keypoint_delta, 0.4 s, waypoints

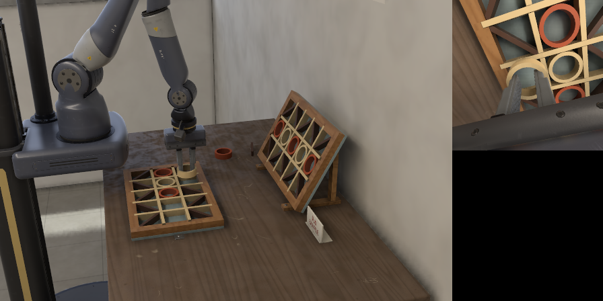R -129 684 1424, 0 100 0, -97 0 -23, 22. Base. Camera 755, -1 41 91, 100 2 0

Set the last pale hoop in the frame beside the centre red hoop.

R472507399504501499495501497 B500500500
